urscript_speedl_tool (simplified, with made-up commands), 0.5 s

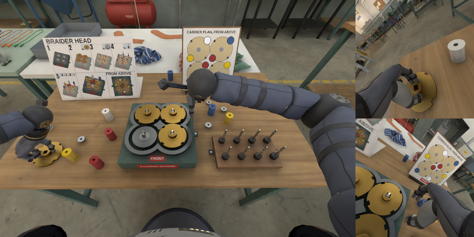R 55 427 398, -1 100 0, 12 0 99, 51, tips 15 14 125, 23 80 126, 6 79 126, -10 41 64, -22 40 58. L -536 547 261, 0 100 0, 93 0 38, 30, tips 15 -23 125, 24 -67 126, 6 -67 125, -10 -40 66, -21 -39 60. Base. Head 0 52. Camera 570, 0 78 62, 100 0 0

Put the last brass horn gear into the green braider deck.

right: speedl(in_tool([-0.110, 0.198, 0.027, 0.00, -0.01, 0.37]), a=5)
right: rq_move(120)
right: set_thumb([0.000, 0.000, 0.000])
right: set_index([0.000, 0.000, 0.000])
right: set_middle([0.000, 0.000, 0.000])
right: set_ring([0.000, -0.002, 0.003])
right: set_little([0.002, -0.003, 0.004])
left: speedl(in_tool([0.000, 0.000, 0.000, 0.00, 0.00, 0.00]), a=5)
left: rq_move(225)
left: set_thumb([0.006, -0.062, -0.024])
left: set_index([-0.003, 0.039, -0.012])
left: set_middle([-0.002, 0.031, -0.013])
left: set_ring([0.000, 0.000, -0.006])
left: set_little([0.001, -0.001, -0.008])
set_base([0.000, 0.000, 0.000])
set_head([0.00, 0.00])
